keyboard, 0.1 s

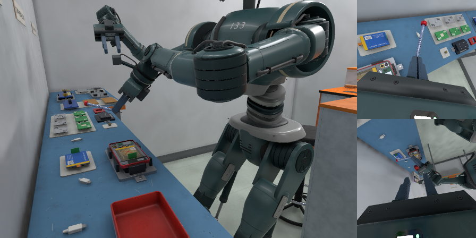R -243 -11 902, 25 65 -71, 95 -1 32, 35. L -197 168 717, -66 73 19, 13 -15 98, 2. Base. Camera 290, -1 28 96, 100 2 0

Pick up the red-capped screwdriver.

R> d5 f1 s11 L> d5 r8 s6 i1 e6 j3 x1
